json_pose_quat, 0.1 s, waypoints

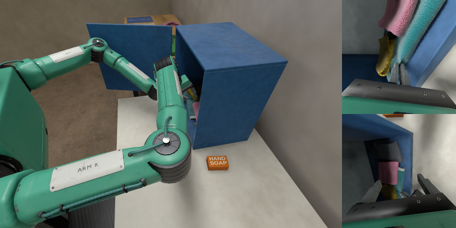R 714 -14 215, 43 -7 -90, -89 14 -43, 96. L 820 144 75, 86 -8 -50, -50 2 -87, 4. Base. Camera 371 -522 725, 33 63 -70, 89 -46 0
{"right": {"position": [0.714, -0.014, 0.215], "rotation": [0.142, -0.632, 0.743, -0.170], "gripper": 0.096}, "left": {"position": [0.820, 0.144, 0.075], "rotation": [0.334, -0.591, 0.633, -0.374], "gripper": 0.004}, "base": [0.000, 0.000, 0.000]}

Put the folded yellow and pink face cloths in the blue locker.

{"right": {"position": [0.714, -0.014, 0.214], "rotation": [0.144, -0.631, 0.742, -0.175]}, "left": {"position": [0.819, 0.144, 0.079], "rotation": [0.334, -0.590, 0.632, -0.374], "gripper": 0.028}, "base": [0.000, 0.000, -0.001]}
